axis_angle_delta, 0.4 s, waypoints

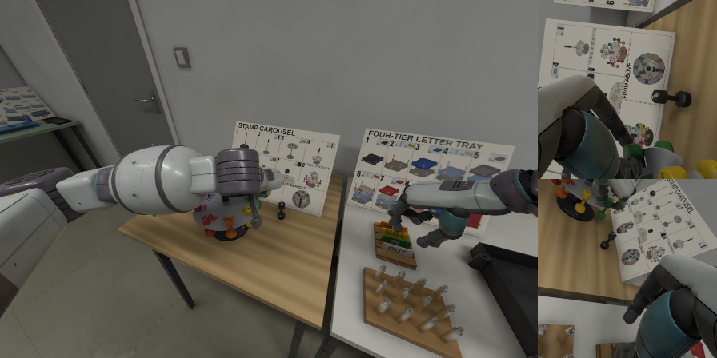R 621 -162 168, 10 -5 -99, 50 87 1, 16, tips 21 33 153, 23 83 154, 9 55 93. L 665 244 127, 33 55 -77, -86 51 0, 6, tips 22 -39 153, 24 -77 155, 9 -56 78. Base. Head 22 35. Camera 256 34 499, 76 31 -57, 38 -92 0

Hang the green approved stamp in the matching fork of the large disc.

right position: 0.0 0.0 0.0; thumb: 0.0 0.0 0.0; index: 0.0 0.0 0.0; middle: 0.0 0.0 -0.1
left position: -0.3 1.5 -0.2; gripper: 0.0; thumb: 0.4 -2.3 -0.8; index: 0.4 2.4 -0.9; middle: 0.0 0.1 0.1
base: 0.0 0.0 0.0
